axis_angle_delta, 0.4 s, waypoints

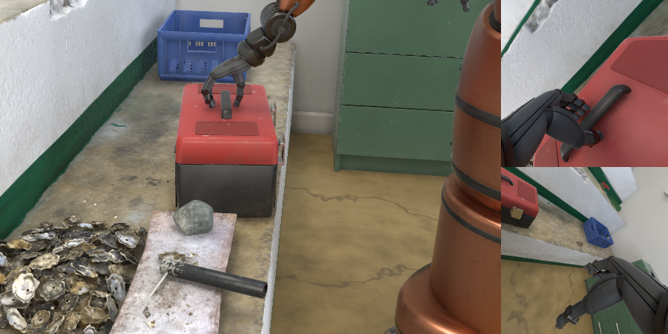R 399 -162 395, 0 0 -100, 100 0 0, 81, tips 13 -10 103, 18 89 104, 3 90 105, -11 90 102. L 595 350 194, 6 -3 -100, -64 -76 -2, 41, tips 13 -13 105, 18 -66 105, 3 -66 106, -11 -66 102. Camera -572 1277 667, 70 -60 -39, -64 -76 3

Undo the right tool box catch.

left position: 0.0 0.0 0.0; rotation: 0.29 0.09 0.95 0.1; gripper: 2.5; thumb: 0.0 -0.8 0.0; index: 0.0 0.9 0.0; middle: 0.0 1.1 0.0; ring: 0.0 0.9 0.0
